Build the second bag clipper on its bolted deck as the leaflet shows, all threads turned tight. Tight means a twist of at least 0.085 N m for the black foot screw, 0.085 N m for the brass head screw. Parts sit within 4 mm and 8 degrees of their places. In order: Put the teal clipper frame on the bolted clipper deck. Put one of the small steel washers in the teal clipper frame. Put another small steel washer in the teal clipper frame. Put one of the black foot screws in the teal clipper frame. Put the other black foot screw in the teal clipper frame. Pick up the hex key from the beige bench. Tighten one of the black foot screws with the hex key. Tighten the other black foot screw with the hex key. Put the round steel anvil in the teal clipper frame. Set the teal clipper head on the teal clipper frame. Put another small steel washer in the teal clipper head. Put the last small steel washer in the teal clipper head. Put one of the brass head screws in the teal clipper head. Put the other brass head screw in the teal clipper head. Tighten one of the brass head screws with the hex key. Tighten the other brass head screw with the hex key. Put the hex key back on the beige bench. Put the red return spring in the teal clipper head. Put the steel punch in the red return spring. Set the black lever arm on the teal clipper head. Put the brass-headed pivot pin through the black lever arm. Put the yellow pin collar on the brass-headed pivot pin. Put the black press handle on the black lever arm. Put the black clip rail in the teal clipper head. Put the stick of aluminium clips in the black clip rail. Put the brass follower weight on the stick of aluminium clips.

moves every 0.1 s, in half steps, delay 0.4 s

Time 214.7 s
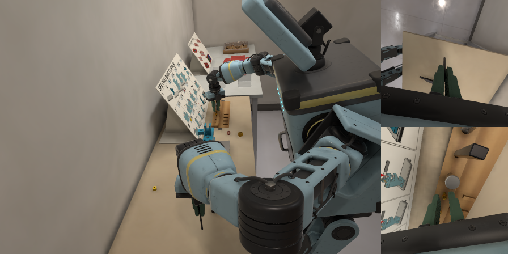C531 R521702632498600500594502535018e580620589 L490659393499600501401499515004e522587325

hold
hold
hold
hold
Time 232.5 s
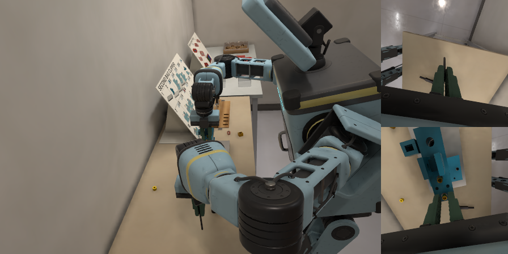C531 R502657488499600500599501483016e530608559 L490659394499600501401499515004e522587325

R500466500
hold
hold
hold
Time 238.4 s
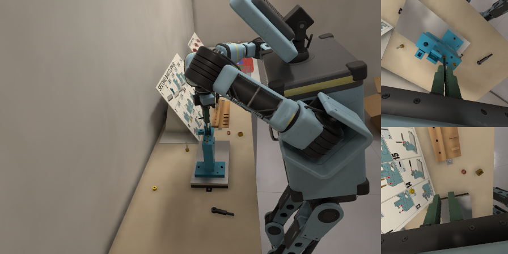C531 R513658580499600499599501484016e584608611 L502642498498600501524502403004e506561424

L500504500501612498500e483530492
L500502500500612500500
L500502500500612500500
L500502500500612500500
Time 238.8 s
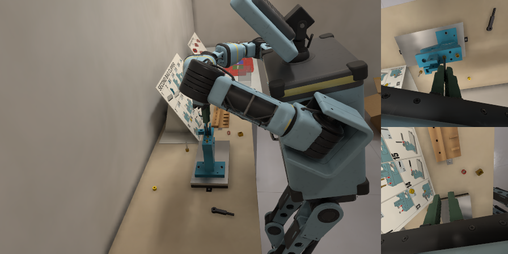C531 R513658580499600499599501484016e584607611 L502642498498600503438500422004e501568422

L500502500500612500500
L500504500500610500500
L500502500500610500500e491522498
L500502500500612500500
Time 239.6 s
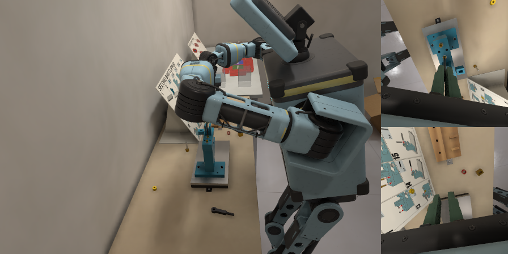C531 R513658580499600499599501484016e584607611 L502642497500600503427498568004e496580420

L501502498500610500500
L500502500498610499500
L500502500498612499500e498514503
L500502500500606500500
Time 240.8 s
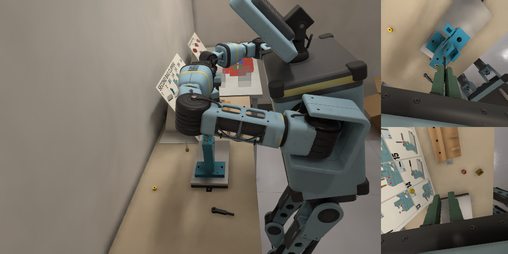C531 R513658580499600499599501484016e584608611 L502642497500600501595500531004e493591421

L500498500500396500500
L500502500500396500500
L500500500500396500500
L500500500500396500500
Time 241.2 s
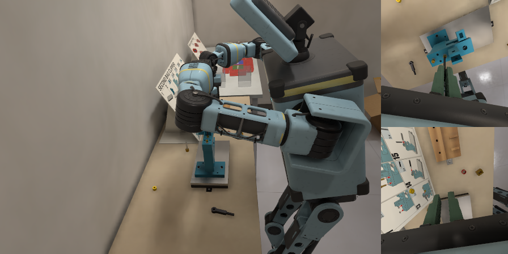C531 R513658580499600500599501484016e584607611 L502641497500600501569499572004e494588420

L500500500500396500500e505476496
L500500500500396500500
L500500500500398500500
L502498501502396501500
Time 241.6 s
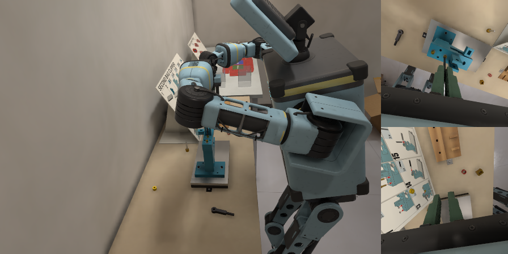C531 R513658580499600499599501484016e584607611 L502640497501600502489499599004e494584420

L500500500500396500500
L500498500500396500500e512472501
L500500500500396500500
L499500502500396500500
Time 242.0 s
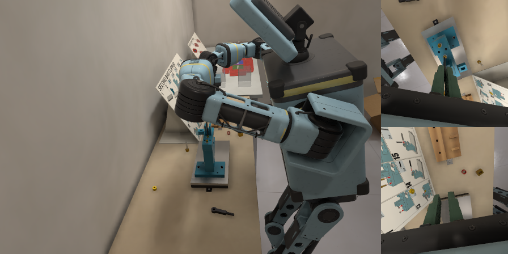C531 R513658580499600499599501484016e584608611 L502640497500600502430499571004e496580420

L500502500500396500500
L498498499500396500500e516468505
L500498500500396500500
L500500500500396500500
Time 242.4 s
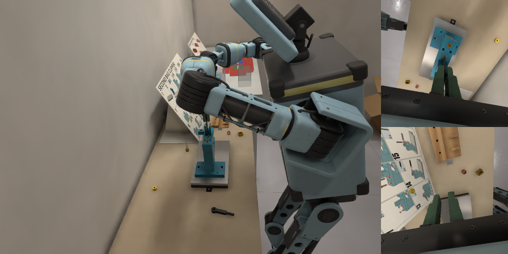C531 R513658580499600499599501484016e584607611 L502640497499600503400499491004e498574420

L500502500500396500500
L500500500500396500500
L500498500500396500500
L500498500500396500500e528464516
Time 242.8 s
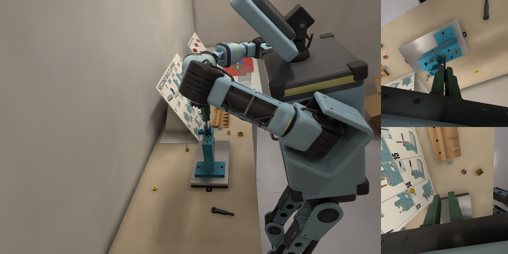C531 R513658580499600499599501484016e584607611 L502640497498600502435501424004e501568421

L500500500500398500500
L500500500500398500500
L500498500500408500500
L500500500500426500500
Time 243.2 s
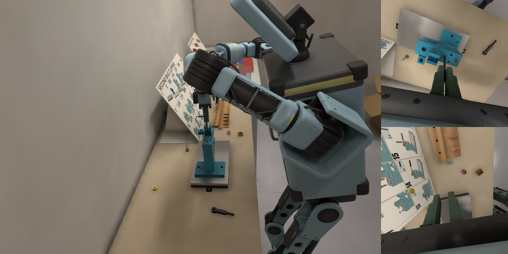C531 R513658580499600499599501484016e584607611 L502640497498600502507502400004e505562423

L500504500500456500500
L500508500
L500508500
L501508498
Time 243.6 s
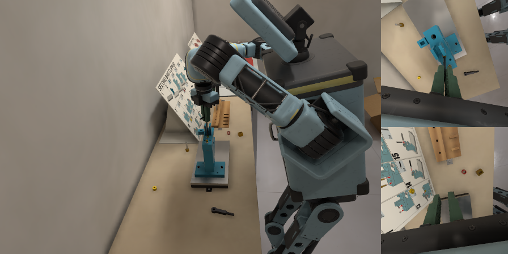C531 R513658580499600500599501484016e584607611 L502640498498600501570502428004e511556426

L501506498
hold
hold
L500502500498544499500
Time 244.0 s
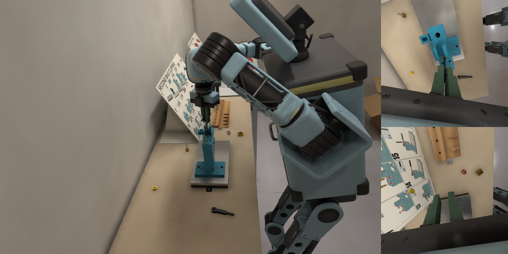C531 R513658580499600499599501484016e584607611 L502642498498600501578502438004e512555428

L500502500498588499500
L500502500500604500500
L500502500501604498500
L500502500501606498500
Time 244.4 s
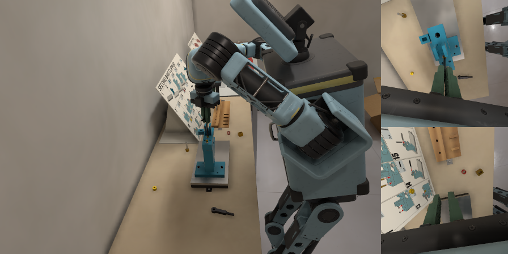C531 R513658580499600499599501484016e584607611 L503642498498600501576502435004e512555428

L500502500500606500500
L500502500500608500500
L500502500500606500500e482528491
L500502500501606498500
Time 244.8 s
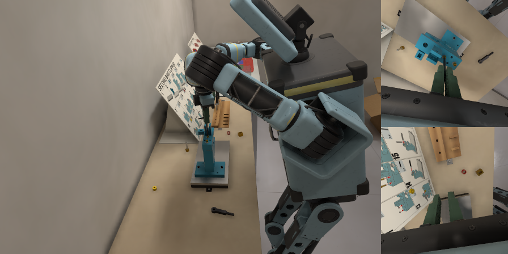C531 R513658580499600499599501484016e584607611 L502642498498600501511502401004e506561425

L500502500501606498500
L500502500500606500500
L500502500500606500500
L500502500500606500500e488526496
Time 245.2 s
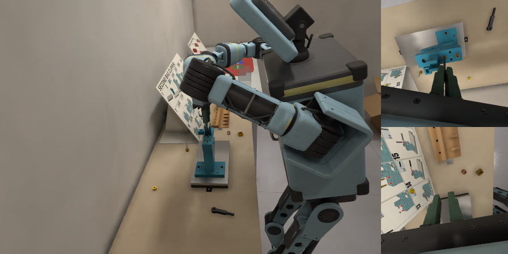C531 R513658580499600499599501484016e584607611 L502642498498600502438500422004e502567422

L500502500500606500500
L500502500500606500500
L500502500498604499500
L500502500498604499500e491522498
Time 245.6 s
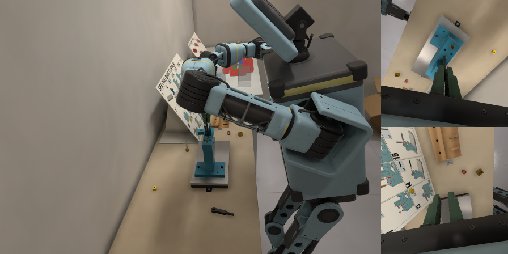C531 R513658580499600499599501484016e584607611 L502642497499600503401499489004e498574420

L500502500501604498500
L500502500501604498500
L500502500500604500500
L500502500500606500500e496516502
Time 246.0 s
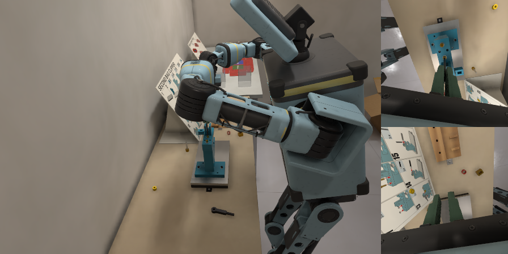C531 R513658580499600499599501484016e584607611 L502642497500600502422498562004e496579420

L500502500500606500500
L500502500500606500500
L500502500500604500500
L500502500500604500500
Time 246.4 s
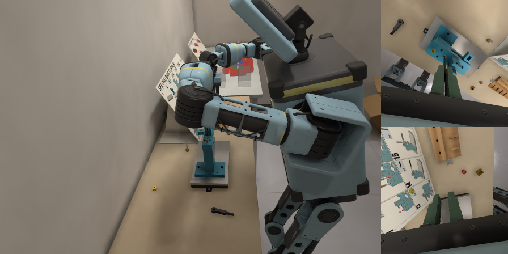C531 R513658580499600500599501484016e584608611 L502642497500600502488498599004e494584420

L500502500500602500500e499512502
L500502500500586500500
L500502500500568500500
L500496500500538500500
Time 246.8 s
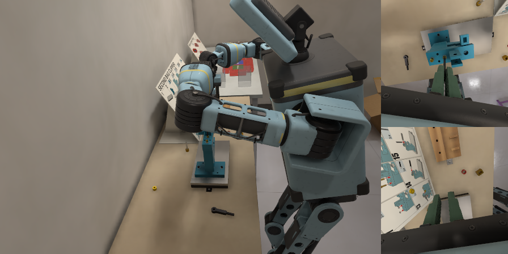C531 R513658580499600499599501484016e584608611 L502642497500600501562499579004e493588420

L500488500500506500500
L500488500500460500500
L500494500500418500500
L500500500500400500500
